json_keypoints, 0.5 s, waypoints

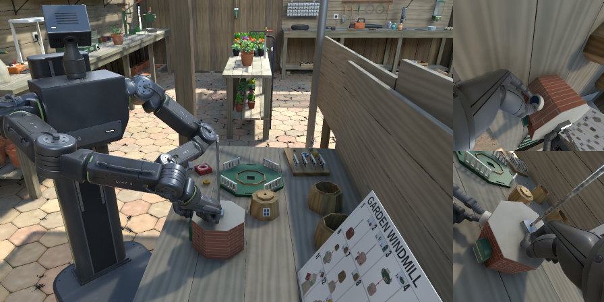R 601 108 90, 0 2 -100, 27 96 2, 0, tips 29 55 84, 18 36 53, 4 34 54, -8 32 49, -19 32 46. L 490 154 59, 100 -1 0, 0 -1 100, 7, tips 13 -26 104, 13 -53 105, 5 -37 63, -9 -34 55, -18 -33 50. Base. Camera 1224 -362 676, -69 59 -42, 66 75 -1
{"right": {"points": [601.6, 105.5, 210.2, 598.6, 98.0, 90.0, 604.1, 117.3, 90.4], "thumb": [28.5, 54.9, 83.6], "index": [17.6, 35.7, 53.3], "middle": [4.4, 33.7, 53.7], "ring": [-8.1, 31.7, 49.3], "little": [-18.6, 31.8, 45.5]}, "left": {"points": [369.8, 155.7, 58.6, 489.7, 154.1, 72.3, 489.8, 154.4, 45.7], "thumb": [12.9, -25.5, 104.2], "index": [13.1, -53.0, 105.0], "middle": [5.5, -36.5, 62.6], "ring": [-8.9, -33.8, 55.3], "little": [-18.2, -33.3, 49.6]}, "base": [0.0, 0.0, 0.000]}

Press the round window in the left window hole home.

{"right": {"points": [601.7, 106.9, 197.0, 599.0, 96.8, 77.0, 604.4, 116.1, 76.9], "thumb": [28.5, 39.9, 97.6], "index": [17.7, 35.6, 53.4], "middle": [4.6, 34.2, 54.1], "ring": [-8.2, 31.9, 49.6], "little": [-18.1, 31.2, 45.8]}, "left": {"points": [376.5, 155.8, 57.4, 496.5, 154.3, 67.5, 496.5, 154.5, 47.5], "thumb": [13.0, -36.7, 101.7], "index": [14.3, -41.7, 102.5], "middle": [5.3, -36.6, 59.8], "ring": [-8.4, -33.8, 52.8], "little": [-17.3, -33.5, 47.6]}, "base": [0.0, -0.1, 0.000]}
